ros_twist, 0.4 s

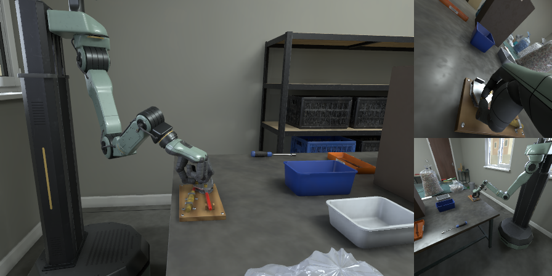R 460 -506 30, 10 -10 -99, 90 -42 13, 0, tips 22 44 128, 25 68 130, 9 53 79, -13 49 70. Base. Camera 316 -1266 361, 22 95 -22, 97 -22 1

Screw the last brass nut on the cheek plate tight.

twist: {linear: {x: -0.004, y: 0.000, z: -0.002}, angular: {x: 0.14, y: -0.14, z: -1.31}}
gripper: {position: 0.000}
thumb: {thumb_x: 0.000, thumb_y: -0.005, thumb_z: 0.002}
index: {index_x: -0.002, index_y: 0.005, index_z: 0.003}
middle: {middle_x: 0.000, middle_y: 0.001, middle_z: -0.003}
ring: {ring_x: -0.003, ring_y: 0.006, ring_z: -0.003}
cmd_vel: {linear: {x: 0.000, y: 0.000}, angular: {z: 0.000}}
